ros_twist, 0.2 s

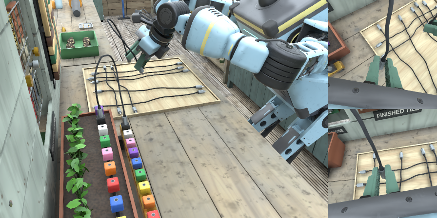R 661 -6 182, 75 15 -65, 19 -98 0, 13. L 639 171 214, 43 -37 -82, -65 -76 0, 13. Base. Camera 729 1046 577, -16 -84 -52, -98 19 0

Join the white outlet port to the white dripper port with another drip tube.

right_twist: {linear: {x: 0.000, y: 0.000, z: 0.000}, angular: {x: 0.00, y: 0.00, z: 0.00}}
right_gripper: {position: 0.000}
left_twist: {linear: {x: 0.000, y: 0.000, z: 0.000}, angular: {x: 0.00, y: 0.00, z: 0.00}}
left_gripper: {position: 0.000}
cmd_vel: {linear: {x: 0.000, y: 0.064}, angular: {z: 0.08}}
